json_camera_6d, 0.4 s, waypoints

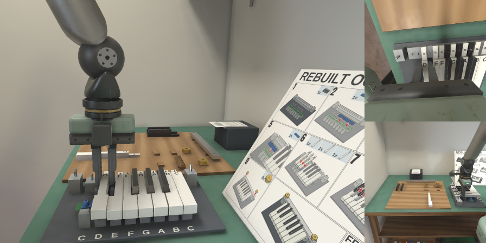R -147 107 501, -4 98 21, 98 -1 20, 13. Base. Camera 262, 4 -98 -21
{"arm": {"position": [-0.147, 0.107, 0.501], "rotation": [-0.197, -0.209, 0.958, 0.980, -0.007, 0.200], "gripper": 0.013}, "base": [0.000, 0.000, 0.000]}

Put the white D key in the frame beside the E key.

{"arm": {"position": [-0.148, 0.111, 0.502], "rotation": [-0.190, -0.206, 0.960, 0.981, -0.005, 0.193], "gripper": 0.000}, "base": [-0.001, 0.000, 0.000]}
